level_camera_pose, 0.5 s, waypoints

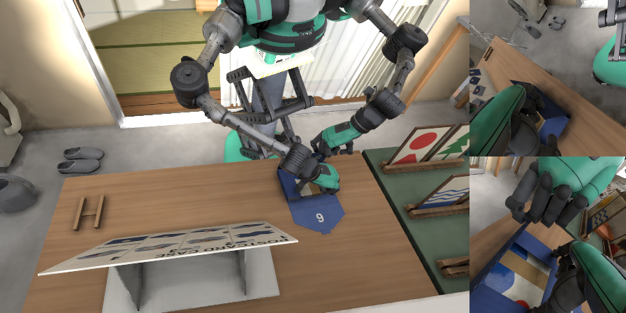R 258 662 397, 4 100 1, 98 -5 21, 68, tips 18 -9 123, 15 105 124, 6 44 74, -10 40 66, -21 39 60. L 308 615 486, 15 98 -14, 97 -17 -17, 30, tips 16 -16 107, 16 -78 107, 7 -44 75, -10 -40 66, -22 -39 60. Base. Camera 695, 1 79 61, 100 -2 0
R565665349504600501598495521068t500500500i500500500m500500500r500500500l500500500 L577654371515598486597483483030t500500500i500500500m500500500r500500500l500500500 B500500500

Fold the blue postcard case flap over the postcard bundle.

R564666349505600502598495521069t500501500i500503499 L580663371508600501591492540029i500501501m499501500l501500500
